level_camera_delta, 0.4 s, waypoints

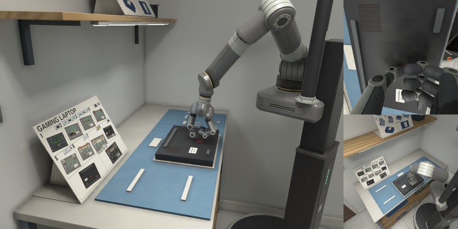R 132 519 1227, -14 99 3, 96 14 -23, 0, tips 0 -2 175, 30 14 133, 0 16 133, -30 14 133. Base. Camera 593, 1 32 95, 100 -2 0

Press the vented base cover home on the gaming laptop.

R500519500500500500500t500503500i500500500m500498499r500500500 B500500500
